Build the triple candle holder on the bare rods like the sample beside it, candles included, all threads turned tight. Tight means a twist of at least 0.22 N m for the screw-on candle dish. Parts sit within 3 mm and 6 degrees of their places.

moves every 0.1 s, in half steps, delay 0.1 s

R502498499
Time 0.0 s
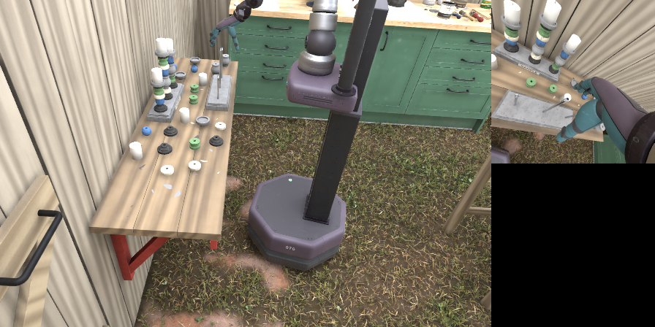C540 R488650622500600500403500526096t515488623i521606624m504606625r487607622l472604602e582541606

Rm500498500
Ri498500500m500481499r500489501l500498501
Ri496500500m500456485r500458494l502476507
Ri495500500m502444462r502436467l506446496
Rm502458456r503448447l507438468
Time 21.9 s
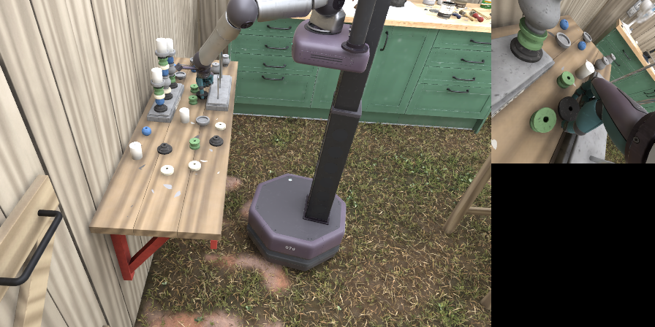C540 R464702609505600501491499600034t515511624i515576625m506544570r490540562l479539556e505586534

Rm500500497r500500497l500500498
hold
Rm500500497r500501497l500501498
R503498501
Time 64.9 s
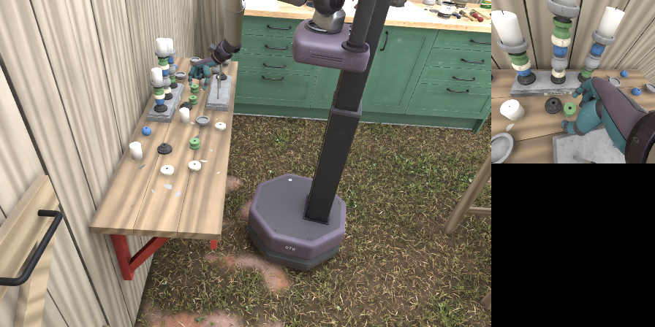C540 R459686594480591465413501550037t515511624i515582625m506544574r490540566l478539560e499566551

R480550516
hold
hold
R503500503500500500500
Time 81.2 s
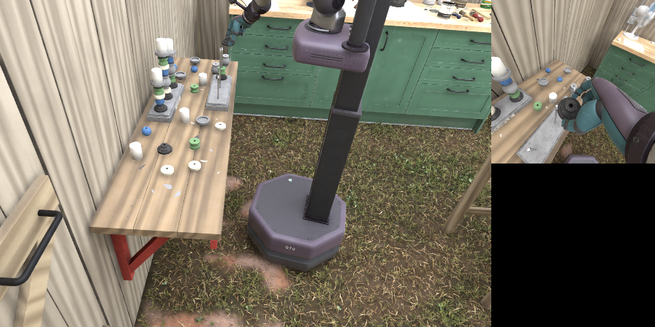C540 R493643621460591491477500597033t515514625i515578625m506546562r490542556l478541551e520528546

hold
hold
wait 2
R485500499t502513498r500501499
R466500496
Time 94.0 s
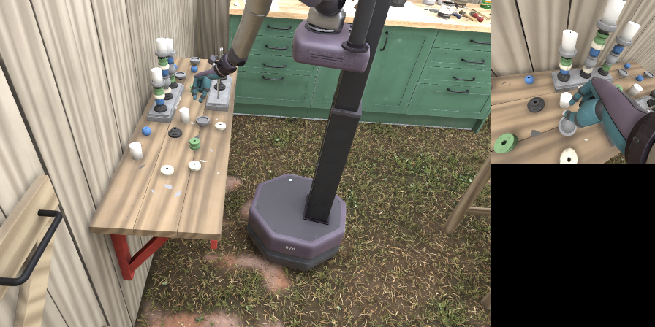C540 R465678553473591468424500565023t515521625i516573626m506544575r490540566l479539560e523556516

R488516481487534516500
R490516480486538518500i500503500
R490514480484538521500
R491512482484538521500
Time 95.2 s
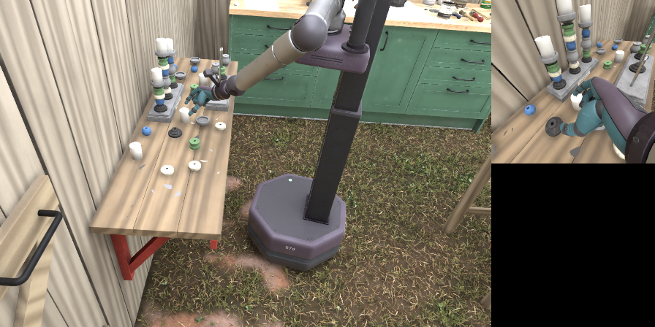C540 R457684544432571480472499596046t515505624i515589625m506544575r490540566l479539560e554589493

R471522479506496481500
R471520481509484473500
R475518484509476469500
R475516486511472466500
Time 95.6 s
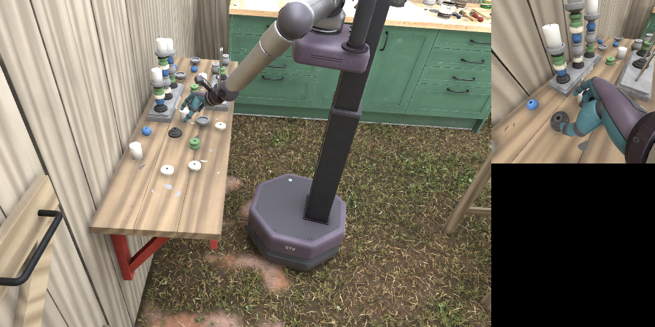C540 R452688539439577482471500596046t515505624i515589625m506544575r490540566l479539560e540580499

R475518486512472465500
R479522489513478472500
R483528489511484479500
R491526493506490487500
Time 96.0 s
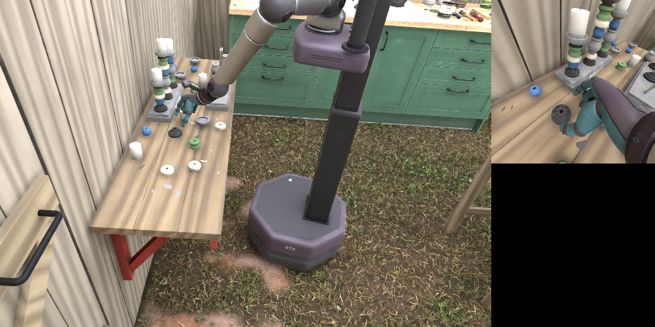C540 R448693536460589480456500590046t515505624i515589625m506544575r490540566l479539560e524572511

hold
hold
hold
hold
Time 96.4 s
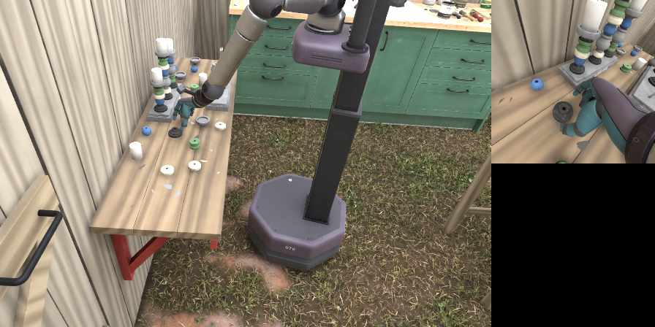C540 R447696535464591480453500588046t515505624i515589625m506544575r490540566l479539560e522572513

hold
hold
hold
R503498503
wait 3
R498510501
R494522500t500502501i500499500
R489538498i500498500
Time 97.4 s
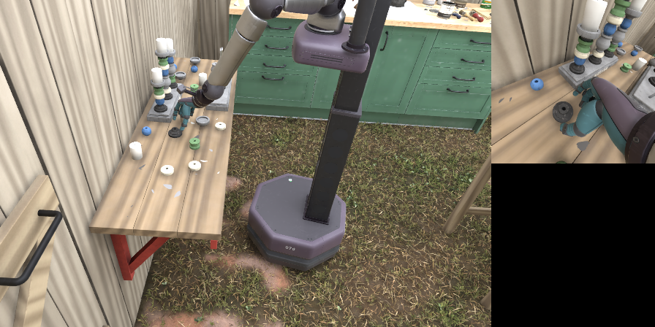C540 R447697535464591480453500588046t515505624i515589625m506544575r490540566l479539560e521574513

R488548496t500506500i500495500e485548510
R492546495t500504500i500495500e489548506
R495536498i500495500
R497520499t500504500i500495500
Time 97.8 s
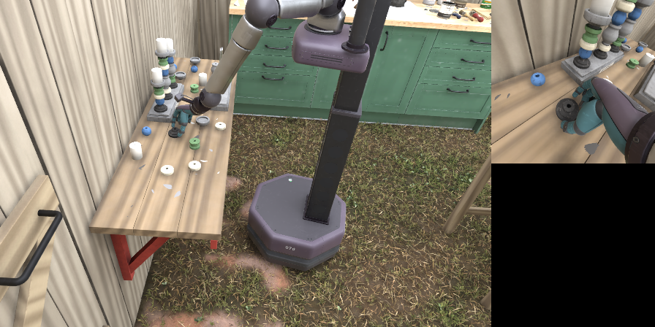C540 R445705534464591481453500588039t515510624i515584625m506544575r490540566l479539560e519580514

Ri500495500
Ri500495500
Rt499504500
Rt499504500i500495500
hold
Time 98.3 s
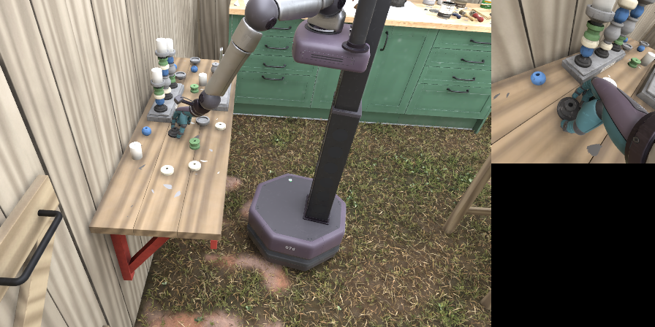C540 R444706535464591481453500588036t516511625i515580626m506544575r490540566l479539560e519582515

Rt499505500i500495500
hold
Ri500499500
Rt499504500i500496500m500500499
Rt500508499i501492499m500500497r500500498l500500498
Rt500512499i501487499r500500497
Rm500500497l501500497
Rt500513499i501488499m500500497r500500497
Rm500500497r500500497l501500498
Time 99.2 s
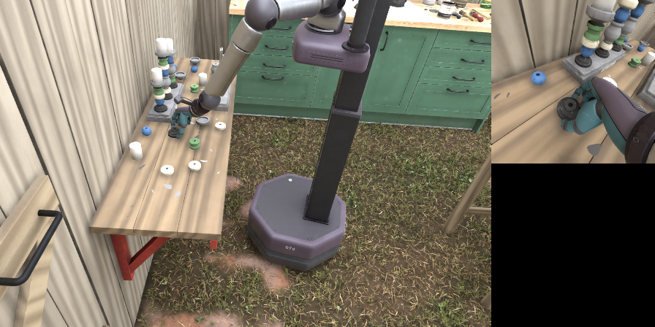C540 R444706534464591481453500588034t516513624i516579626m506544570r490540562l479539557e519582515

R504502500i501488498m500500497l500500498
R509486501501500497500m500500497r500500497l500500498
R516466502
R533432509505500492500m500500497r500501497l500500498
R552410519509500484500
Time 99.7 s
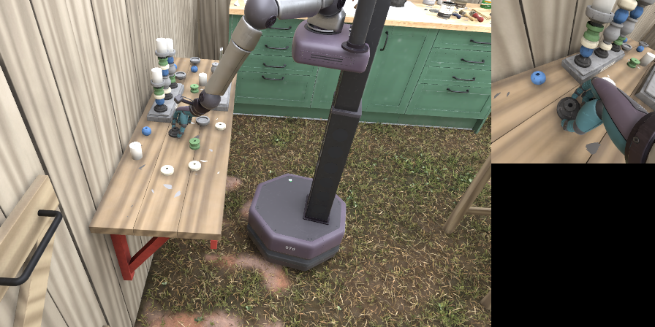C540 R445704534465592481453500588033t516513625i516578625m506544567r490540560l479539554e519579515

R564400538514500475500m500500497r500501498l500501498
R568406560516500468500e480372570
R565416580519500465500e479384581
R564424595517500466500m500501499r499501499l500501499e483400584
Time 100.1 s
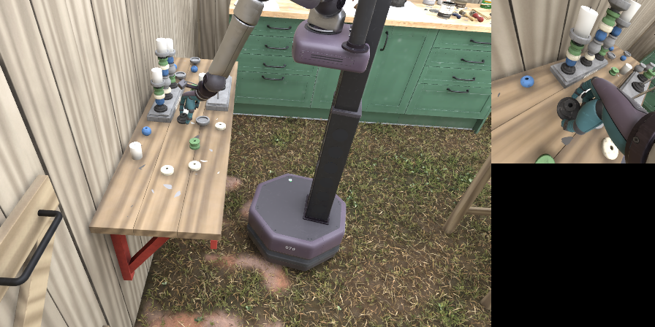C540 R456687542478597489453500588033t516513625i516578625m506544564r490541557l479540552e517554524

R564432606513498473500e496414568
R565438608509498484500e512428543
R564446600503498497500
R559454587497500508500
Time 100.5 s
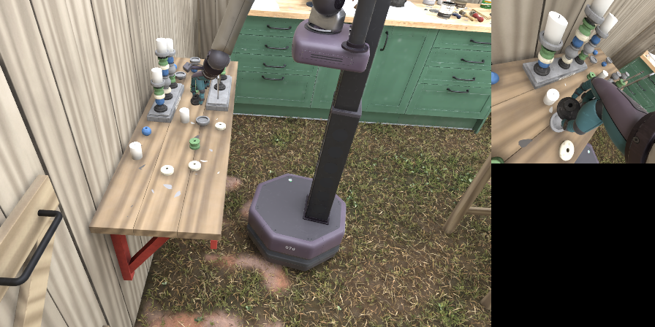C540 R466677557492600496453500588034t516513625i516578625m506545563r490542556l478541551e517543532

R554460576494500511500
R545466562494502513500e540498453
R540474553494502511500e510484503
R532478544494502511500
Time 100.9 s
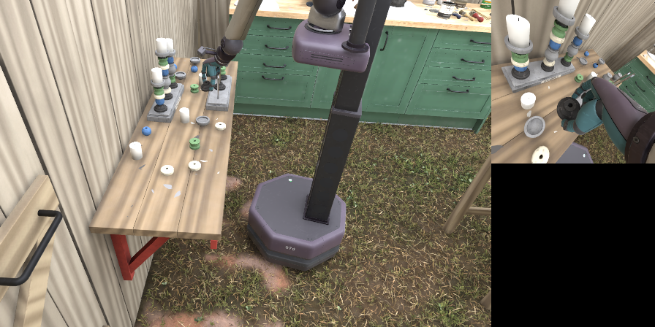C540 R475669572486599493452499588034t516513625i516578625m506545563r490542556l478541551e525539525

R528480541492500512500
R525480538492500514500
R528478539492500514500
R540476560490500519500
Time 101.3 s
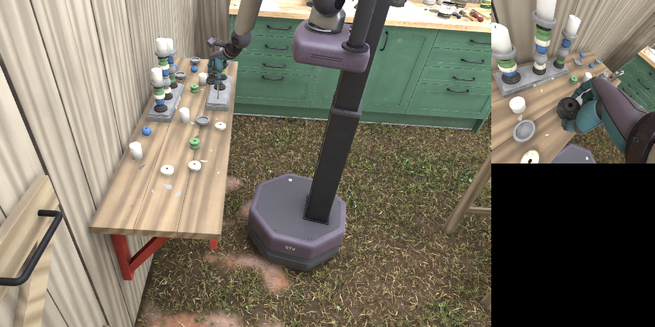C540 R480666579479597489453500588034t516513625i516578625m506545563r490542556l478541551e520532540

R555474584488500524500t502513499i500488499r500501499
R563484594488500524500
R559498582488498519500
R543510556
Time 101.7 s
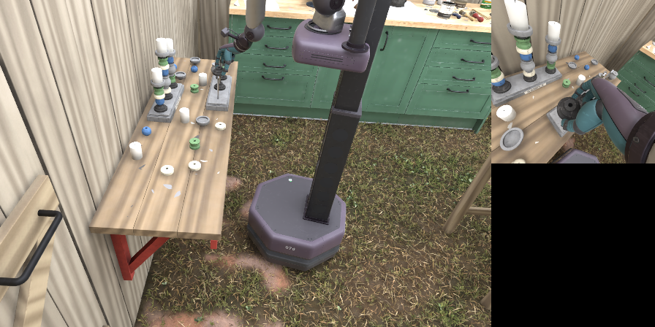C540 R488662592467593483453499588033t517513625i514579625m506545563r490543556l478541551e513530564

R526514535
R513510517t500513498i502487498
Rt499510498i501491498
Rt497499501i499501501m500499508r500498507l501498506
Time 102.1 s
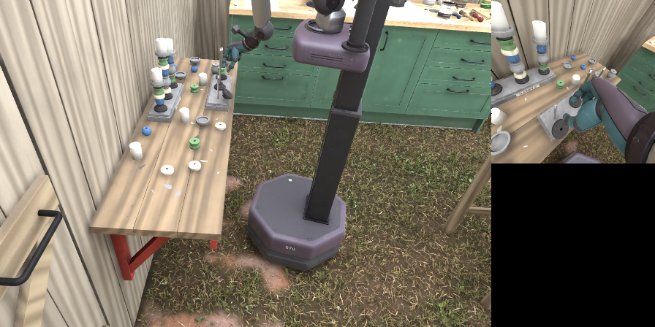C540 R492664598464591481452500588016t517525624i516567624m506545563r490543556l478541551e510533570

Rt498499502i499501502m500499512r500498510l501498508
Rt499499502i499501502m500499510r500498509
Rt500504500i500497500
Rt500507500i500495500l500500501
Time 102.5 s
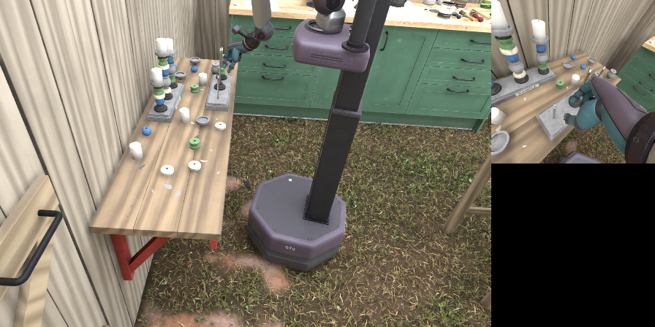C540 R492664598465592481452500588013t515527625i515566626m506543574r490540565l479539559e509534570

Rt500506500i501495500
Rt500505500i501496500
Rt500505500i501495500
Rt500505500i500495500
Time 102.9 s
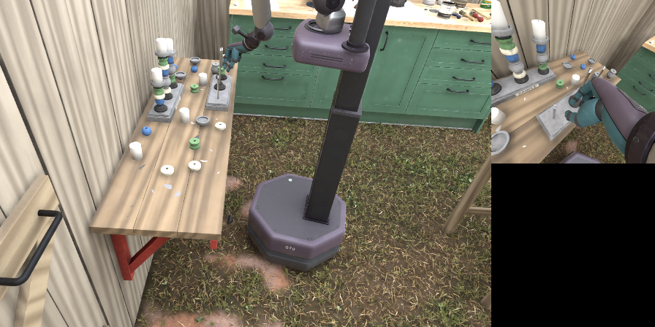C540 R492664598465592481452500588004t515533625i516561626m506543574r490540566l479539559e510534570

Rt500505500i500495500
Rt500505500i500495500
Rt500505500i501495500
Rt500503499i501497499
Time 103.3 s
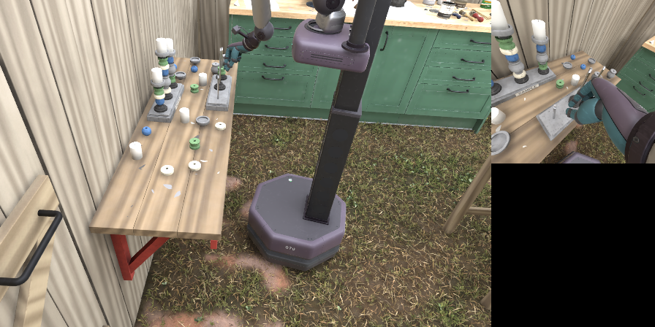C540 R492664598465592481452500588000t515539625i516555626m506543574r490540566l479539559e510534570

Rt500508497i501492497m500500499r500500499l500500499
Rt501512496i502488496m500500497r500500497l501500497
Rt500507498i501493498
Rt500505499i500495499m500500497r500500497
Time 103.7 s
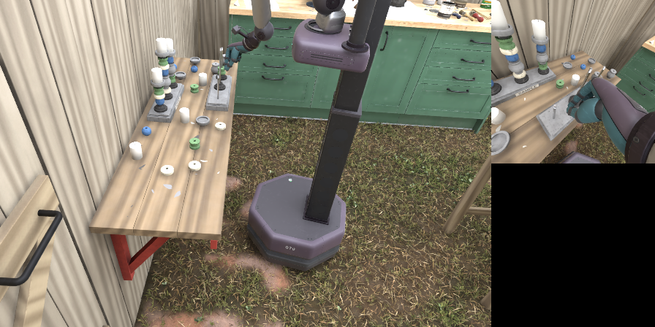C540 R492664598465592481452500588000t515542624i517552626m506543572r490540564l479539558e510534570

Rt500504499i500496499m500500497r500500497l500500498
Rm500500497r500501498l500501498
hold
hold
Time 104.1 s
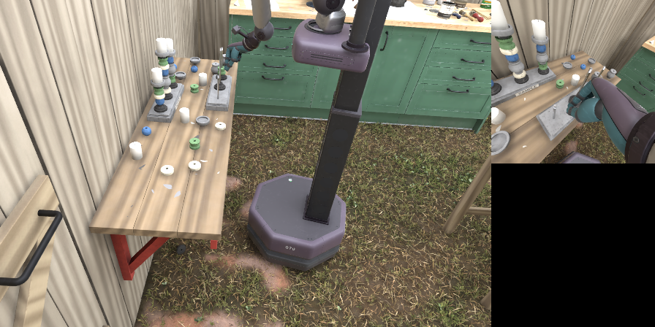C540 R492664598465592481452500588000t515541625i516552626m506543569r490540561l479539555e510534570

hold
hold
hold
Rm500500501l500500501
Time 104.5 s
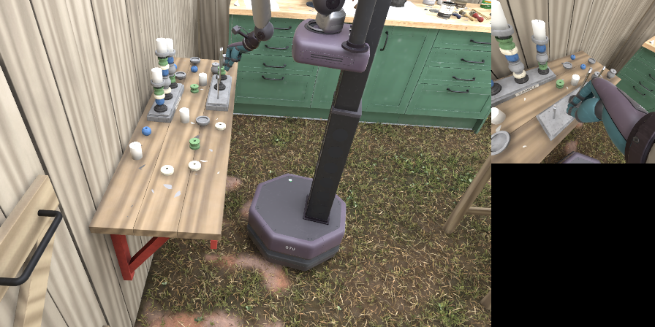C540 R492664598465592481452500588000t515541625i516552626m506543568r490541561l479540555e510534570

Rt500504498
Ri501497499
hold
Ri501497499m500500499
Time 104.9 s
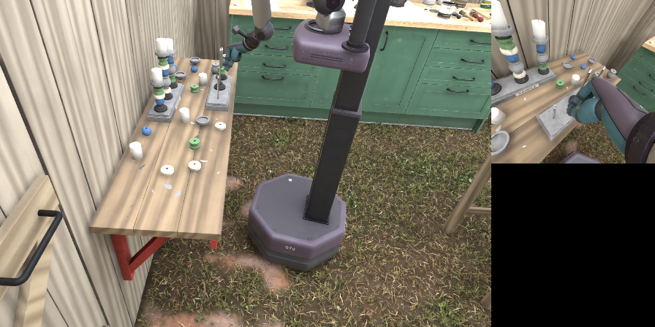C540 R492664598465592481452500588000t515541624i517552626m506543569r490541561l478540556e510534570

Rt500504498i500499499
Rt500504499m500500501r500500501
Rm500500502l501499501
Rr500500502
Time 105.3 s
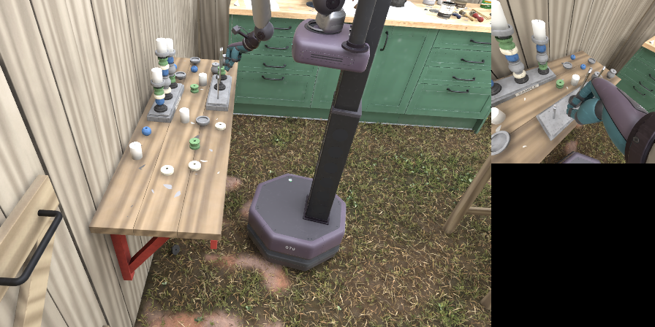C540 R492664598465592481452500588000t514539624i517550625m506543569r490541562l478540556e510534570

Rt500504498i500501500m500500502l500499501
Rt500503499i500502501m500500502r500500502l500500502
Rm500500502
Rt501506498i501500499
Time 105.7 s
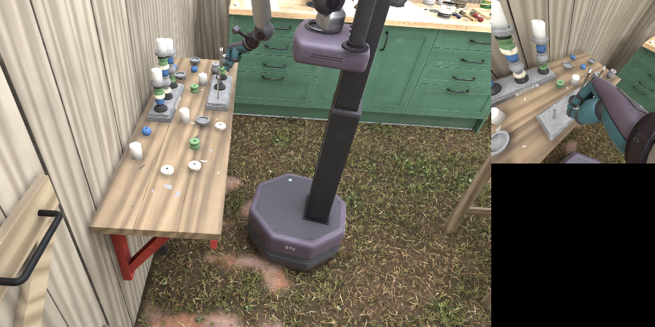C540 R492664598465592481452500588000t514539624i517551625m506543572r490541564l479539558e510534570

Rt501506498i501497499m500500499r500500499l500500499
Rm500500497r500500498l500500498
Ri500499499r500500497
Rt500505499r500500498
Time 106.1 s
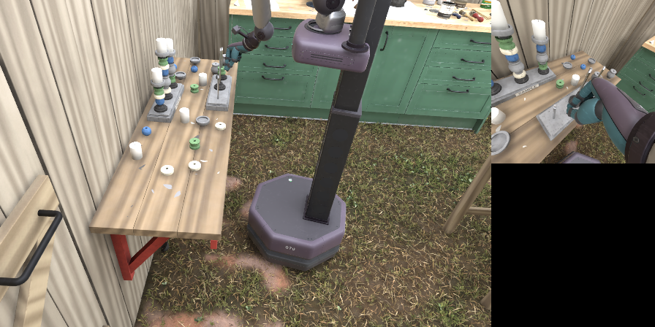C540 R492664598465592481452500588000t515540624i518550625m506543570r490541563l478539557e510534570

Rt500504499i500500499
Rt500504499i500501500m500500501r500500501
Rt500503498i500502500l501500501
Rm500500502r500500502
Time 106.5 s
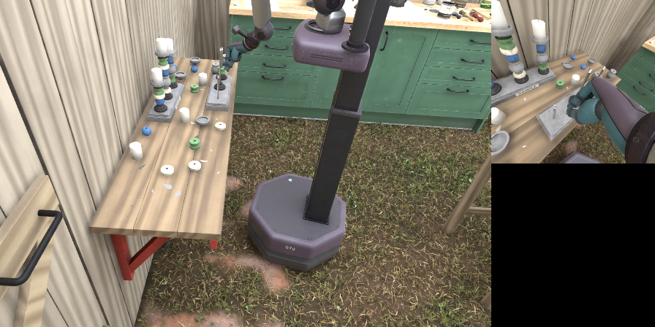C540 R492664598465592481452500588000t514539624i518550625m506543569r490540562l478539556e510534570

Ri500501500
Rt500506498i500500499r499500500
Rm500500499r500500499l500500499
Rm500500498r500501498l500501498
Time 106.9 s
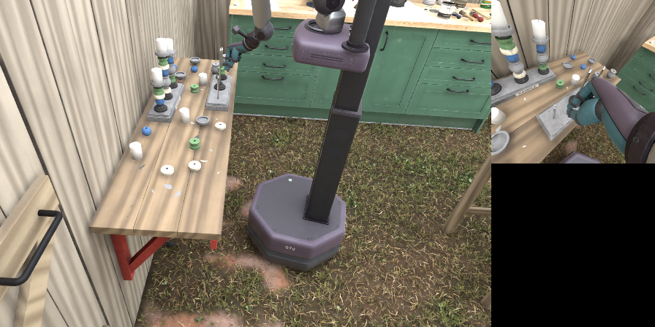C540 R492664598465592481452500588000t514539624i518549625m506543571r490540563l479539557e510534570

Rt501505499
Rm500500498
Rr500500499
Ri500501500
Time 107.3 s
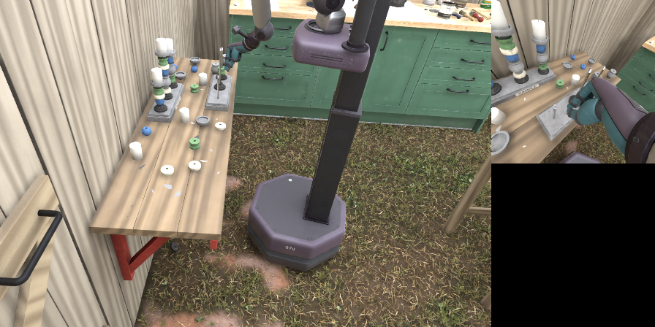C540 R492664598465592481452500588000t514539624i518550625m506543569r490541561l479540555e510534570

Rt500504498
hold
hold
hold
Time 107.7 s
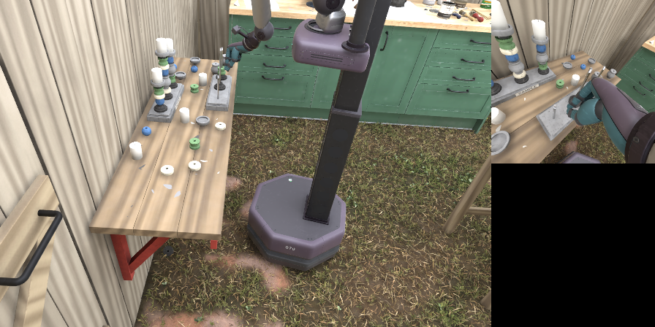C540 R492664598465592481452500588000t514539624i518550625m506543568r490541561l479540555e510534570

hold
hold
hold
hold
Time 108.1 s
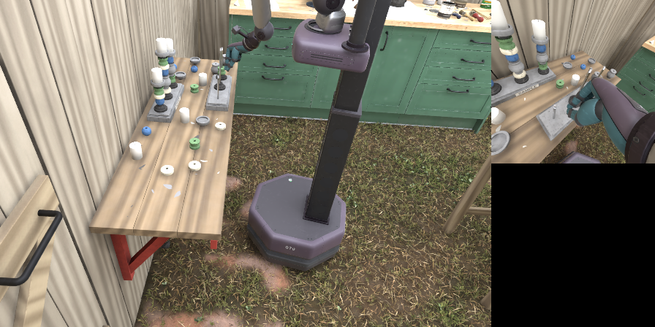C540 R492664598465592481452500588000t514539623i518549625m506543568r490541561l479540555e510534570

hold
hold
hold
Ri501502500
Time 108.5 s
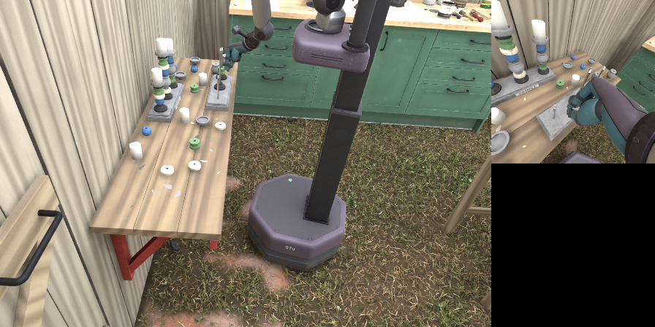C540 R492664598465592481452500588000t514539623i518549625m506543568r490541561l479540555e510534570

Ri501502500
Ri500502500
hold
hold
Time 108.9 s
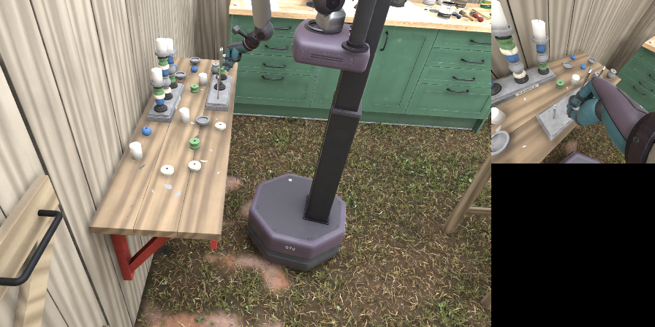C540 R492664598465592481452500588000t514539623i519550625m506543568r490541561l479540555e510534570

hold
Ri500502500
Ri500502500
Ri500502500
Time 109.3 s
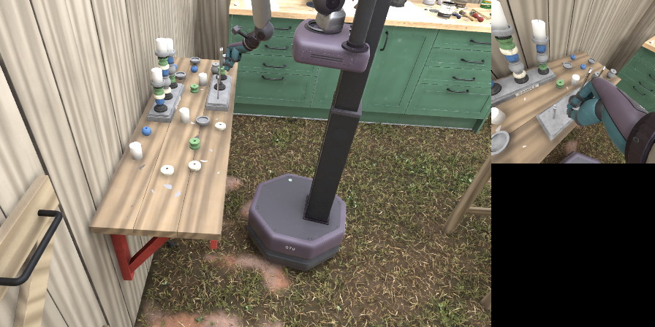C540 R492664598465592481452500588000t514539623i518550625m506543568r490541561l479540555e510534570

Ri500502500
Ri500502500
Ri500502500
Ri500502500
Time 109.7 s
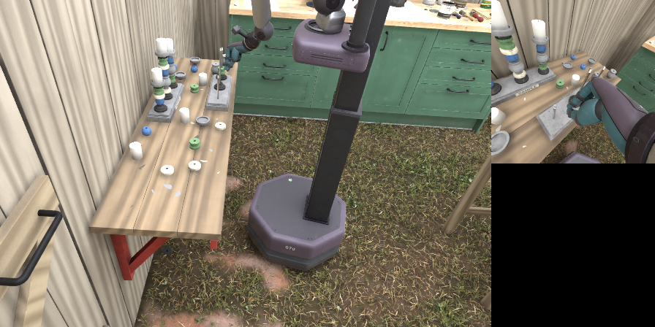C540 R492664598465592481452500588000t514539623i518550625m506543568r490541561l479540555e510534570

Ri500502500
Ri500502500
Ri500502500
Ri500502500
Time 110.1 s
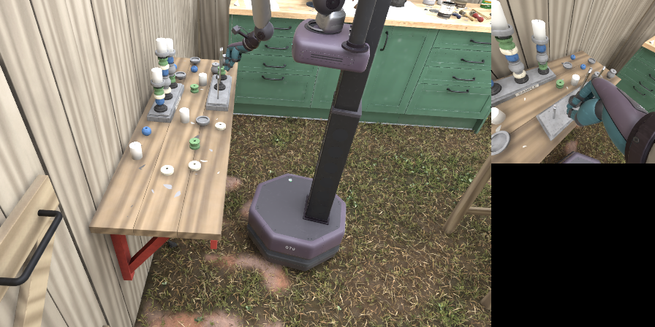C540 R492664598465592481452500588000t514539623i518550625m506543568r490541561l479540555e510534570

Rt500503499i500502500
Ri500502500
Ri500502500
Ri500502500
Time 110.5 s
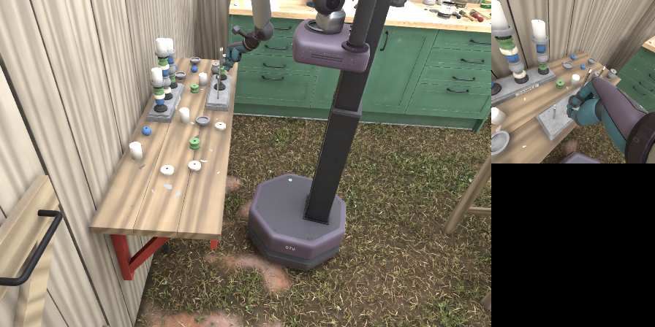C540 R492664598465592481452500588000t514539623i518550625m506543568r490541561l479540555e510534570

Ri500502500
Ri500502500
Ri500502500
Ri500502500
